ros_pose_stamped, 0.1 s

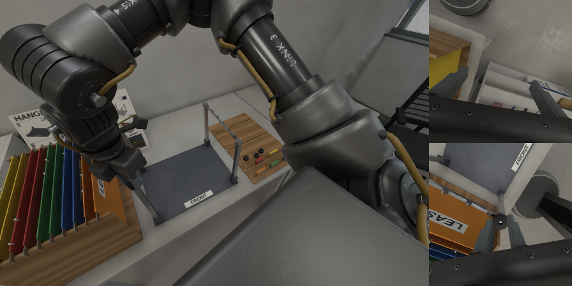R 407 -16 274, 0 0 -100, -83 -56 0, 24. L 409 442 302, 0 0 -100, 0 100 0, 110. Base. Head -38 47. Camera 113 -49 642, 54 -42 -73, -62 -79 0
right_pose: {position: {x: 0.4068, y: -0.0161, z: 0.2743}, orientation: {x: -0.884, y: 0.468, z: 0.000, w: 0.000}}
right_gripper: {position: 0.0240}
left_pose: {position: {x: 0.4086, y: 0.4418, z: 0.3023}, orientation: {x: 0.000, y: -1.000, z: 0.000, w: 0.000}}
left_gripper: {position: 0.1100}
base: {forward: 0.0000, left: 0.0000, turn_left: 0.000}
head: {pan: -0.664, tilt: 0.820}

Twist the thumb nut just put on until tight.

right_pose: {position: {x: 0.4068, y: -0.0161, z: 0.2752}, orientation: {x: -0.799, y: 0.602, z: 0.000, w: 0.000}}
right_gripper: {position: 0.0136}
left_pose: {position: {x: 0.4084, y: 0.4421, z: 0.3023}, orientation: {x: 0.000, y: -1.000, z: 0.000, w: 0.000}}
